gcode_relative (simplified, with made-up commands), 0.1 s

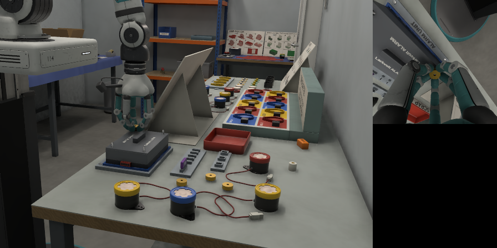R 370 34 872, 0 -1 -100, 8 100 -1, 19, tips 0 -18 146, 17 -6 146, 10 14 146, -10 14 146, -17 -6 146. Base. Camera 761 -900 1168, -24 93 -28, 97 26 4

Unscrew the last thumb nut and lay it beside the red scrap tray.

G91 G1 X0.6 Y-0.3 Z-0.8 A0.1 B0.0 C11.1 S4.7
